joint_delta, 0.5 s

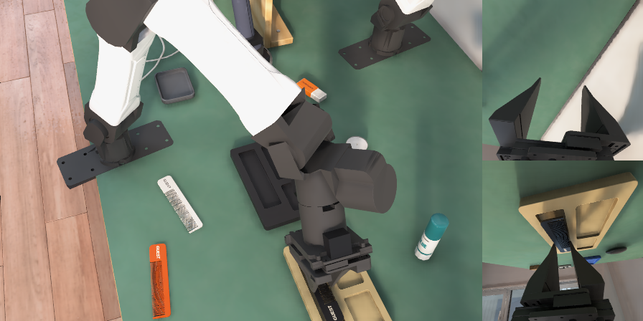R joints 28 21 104 27 111 34, 456 -132 830, 55 -12 -82, 19 98 -1, 25. L joints 0 24 74 82 90 2, 397 299 927, 1 1 -100, -4 100 1, 75. Camera 705 -390 1537, -55 29 -78, 48 88 -1

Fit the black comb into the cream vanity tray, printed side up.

R495500501504483503496
